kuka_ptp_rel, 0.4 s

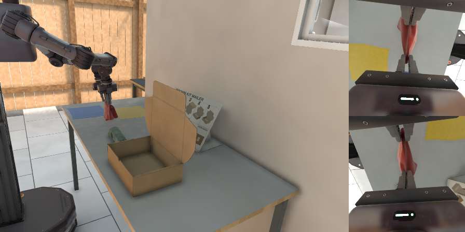R joints 62 20 -80 75 -75 -27 43, 514 -47 971, 10 8 -99, 99 7 10, 3. L joints 38 19 -45 78 -78 -45 31, 508 46 962, 12 -22 -97, -99 -8 -11, 9. Torso joints 920. Base. Camera 137 -1573 1461, 46 82 -34, 88 -47 6

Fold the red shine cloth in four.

R: PTP_REL {A1 4.47, A2 -3.56, A3 -5.02, A4 -2.10, A5 -2.51, A6 1.39, A7 1.66}
R: GRIP(5.5)
L: PTP_REL {A1 -4.97, A2 3.69, A3 3.34, A4 3.41, A5 6.40, A6 5.90, A7 -4.58}
L: GRIP(5.0)
